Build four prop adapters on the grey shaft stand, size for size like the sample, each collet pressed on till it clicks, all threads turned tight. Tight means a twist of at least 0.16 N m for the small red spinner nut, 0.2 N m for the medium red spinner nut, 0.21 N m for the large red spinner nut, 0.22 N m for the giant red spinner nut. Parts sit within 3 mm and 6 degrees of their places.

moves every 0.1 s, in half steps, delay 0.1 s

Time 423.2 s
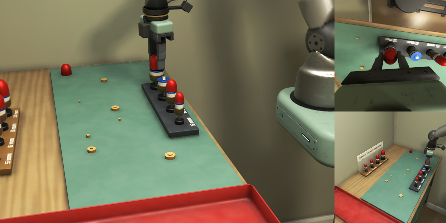C524 R495624592500600500524500403038e569515599

R498500500500614500500
R498500500500616500500
R498500500502616500500
R498500500502616500500e496496480
R498500502500616500500
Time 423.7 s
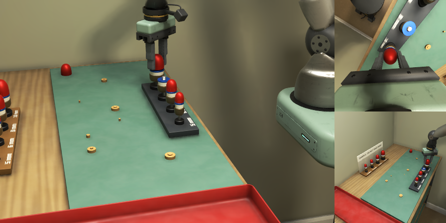C524 R495624592500600500424500436038e568513592

R498500502500616500500
R498500502502616500500
R498500502502614500500
R498500502502614500500
R500500502500614500500e498498486
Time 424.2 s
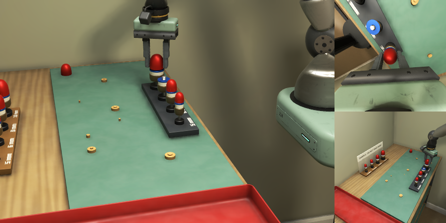C524 R494624592500600500408500540038e567512586

R500500502500614500500
R500500502500614500500
R500500502500616500500
R500500500500588500500
R500500500500540500500
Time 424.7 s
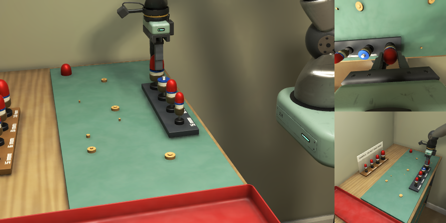C524 R494624592500600500487500599038e566512581

R500500500500510500500
hold
hold
R500500500500500500510
hold
